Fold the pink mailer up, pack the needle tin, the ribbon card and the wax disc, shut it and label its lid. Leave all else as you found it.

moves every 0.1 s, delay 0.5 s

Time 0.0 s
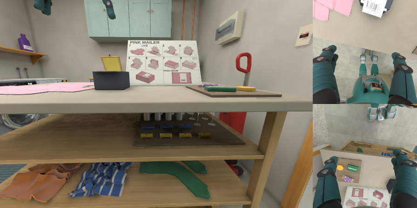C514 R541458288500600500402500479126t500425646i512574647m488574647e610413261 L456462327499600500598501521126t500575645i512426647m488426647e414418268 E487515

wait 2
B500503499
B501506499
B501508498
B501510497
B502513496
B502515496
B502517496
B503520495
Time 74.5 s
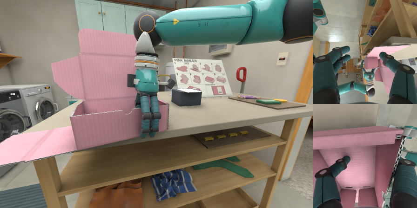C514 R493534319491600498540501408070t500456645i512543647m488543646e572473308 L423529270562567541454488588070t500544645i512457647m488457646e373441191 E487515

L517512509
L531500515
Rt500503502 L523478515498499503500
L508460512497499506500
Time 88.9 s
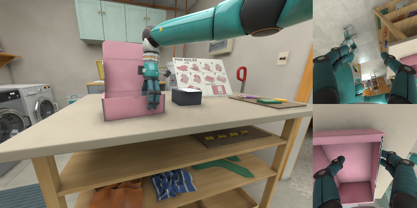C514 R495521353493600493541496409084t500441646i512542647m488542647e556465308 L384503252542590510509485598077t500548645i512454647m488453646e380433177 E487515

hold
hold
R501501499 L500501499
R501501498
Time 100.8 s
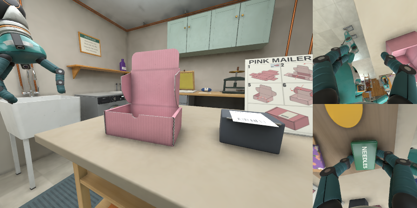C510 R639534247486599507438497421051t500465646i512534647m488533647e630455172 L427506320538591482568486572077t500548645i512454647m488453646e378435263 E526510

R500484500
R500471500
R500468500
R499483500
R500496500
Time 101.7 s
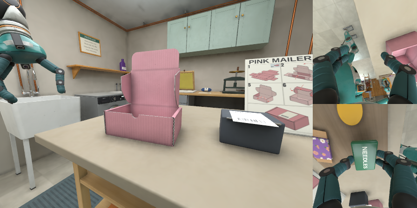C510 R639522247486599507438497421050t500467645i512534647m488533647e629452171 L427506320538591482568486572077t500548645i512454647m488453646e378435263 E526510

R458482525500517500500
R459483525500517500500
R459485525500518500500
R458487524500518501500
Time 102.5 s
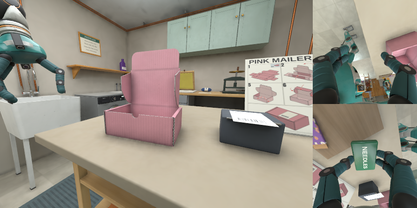C510 R617514260490599511417498444050t500467645i512534647m488533647e631455178 L427506320538591482568486572077t500548645i512454647m488453646e378435263 E526510

R457500526500518500500
R456500526500518500500
R456500526500517501500
R456500526500518501500
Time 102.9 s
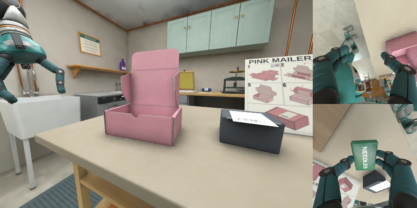C510 R595511272493599514404497471050t500467645i512534647m488533647e633458194 L427506320538591482568486572077t500548645i512454647m488453646e378435263 E526510

R456500526500518500500
R456500526500517500500
R456500526500517501500
R456500527501517501500
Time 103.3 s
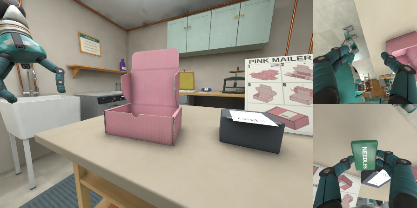C510 R576511284497599515400497497050t500467645i512534647m488533647e629461217 L427505320538591482568486572077t500548645i512454647m488453646e378435263 E526510

R457500526500513500500
R456500526500508500500
R456500525
R456500525501501500500e459495528
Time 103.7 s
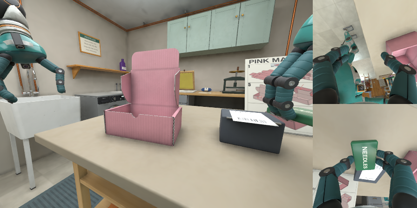C510 R559511294500599515402497521050t500467645i512534647m488533647e617462239 L427505320538591482568486572077t500548645i512454647m488453646e378435263 E526510

R455500523
R454499521
R453501519500500501500
R453500519
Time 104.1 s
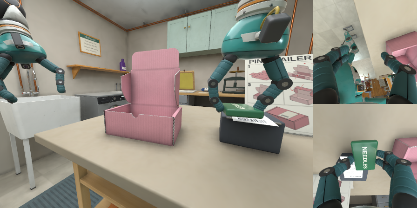C510 R540511306503599515406497534050t500467645i512534647m488533647e600462256 L427505320538591482568486572077t500548645i512454647m488453646e378435263 E526510

R454499520
R456499523
R463502528
R469504533
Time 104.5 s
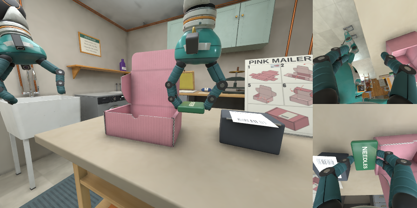C510 R519511315503599515406497535050t500467645i512534647m488533647e580461266 L427506319538591482568486572077t500548645i512454647m488453646e378435263 E526510

R479517529
R487534521
R495546511
R499549504
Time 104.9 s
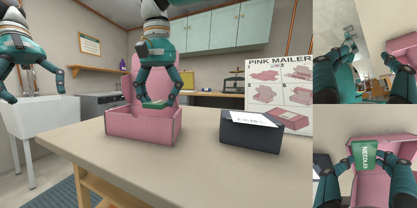C510 R500512326503599515406497535050t500467645i512534647m488533647e557461271 L427506319538591482568486572077t500548645i512454647m488453646e378435263 E526510

R501537501
R500520500
R500508500
R501505500
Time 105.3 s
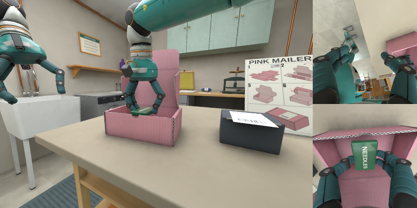C510 R493527336503599515406497534050t500467645i512534647m488533647e541468270 L427506319538591482568486572077t500548645i512454647m488453646e378435263 E526510

hold
hold
R500500500
hold
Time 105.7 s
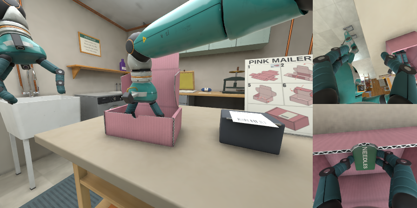C510 R493535336503599516406497534050t500467645i512534647m488533647e541473270 L427506319538591482568486572077t500548645i512454647m488453646e378435263 E526510

hold
hold
Rt500511498i500491498m500490498
Rt500503500i500497500m500497500
Rt500499500i500501500m500501500
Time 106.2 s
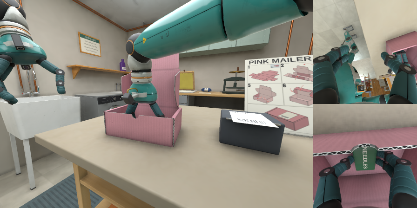C510 R493535336503599516406497534050t500467645i512534647m488533647e541473270 L427506319538591482568486572077t500548645i512454647m488453646e378435263 E526510

Rt500498500i500502500m500502500
Rt500497500i500503500m500503500
Rt500496500i500504500m500504500
Rt500494500i500504500m500504500
Rt500494500
Rt500494500
hold
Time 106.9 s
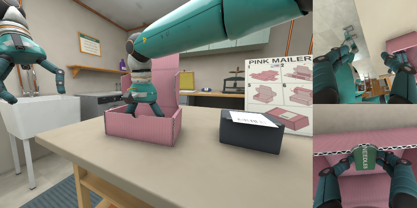C510 R493535336503599516406497534055t500464645i512536647m488536647e542473270 L427506319538591482568486572077t500548645i512454647m488453646e378435263 E526510

R500497501t500493500i500504499m500504499
R500484500t500494500
R500470500t500498501i500503500
R501462500t500501500m500502500
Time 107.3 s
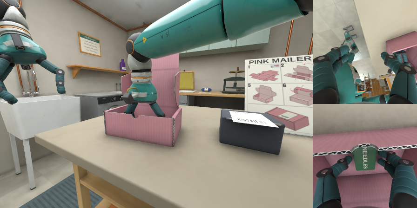C510 R493535336503599516406497534063t500459645i512540647m488539647e542473270 L427506319538591482568486572077t500548645i512454647m488453646e378435263 E526510

R501462497
R505464491t500502500
R510471484
R517483477
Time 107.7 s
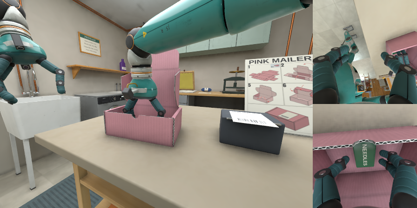C510 R493528336502599516406497534073t500453645i512543646m488542646e542470270 L427506319538591482568486572077t500548645i512454647m488453646e378435263 E526510

R522493472
R528499472
R532501477499499500500
R535501482499496499500
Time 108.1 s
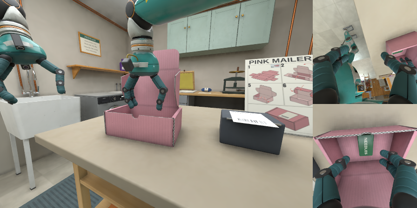C510 R496513332503599516406497534071t500455646i512543647m488543647e548461271 L427506319538591482568486572077t500548645i512454647m488453646e378435263 E526510

R537500485499492498500
R538500486499482497500
R538501486499473496500
R537501487499469496500
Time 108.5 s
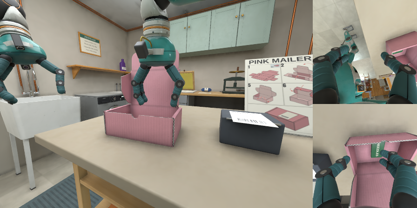C510 R507511320502599517406496534071t500455646i512543647m488543647e568460269 L427506319538591482568486572077t500548645i512454647m488453646e378435263 E526510

R537501487499469496500
R537501486499469496500
R538501486499469495500
R537501487499470495500
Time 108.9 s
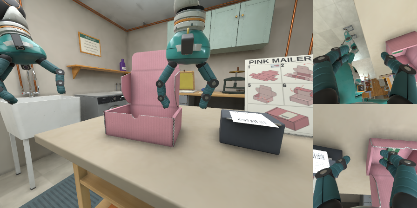C510 R524511314502599517400501508071t500455646i512543647m488543647e585461263 L427506319538591482568486572077t500548645i512454647m488453646e378435263 E526510

R537501487499469496500
R537502486500469496500
R537502486500469496500
R537502486500469495500
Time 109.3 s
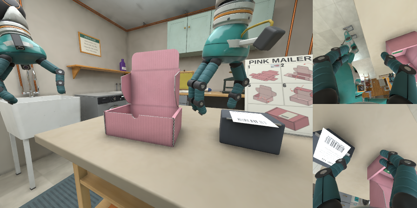C510 R541512308501599516408507461071t500455646i512543647m488543647e601462255 L427506319538591482568486572077t500548645i512454647m488453646e378435263 E526510

R537502487500469495500
R537501487500469496500
R538502486500469496500
R538502486500469496500
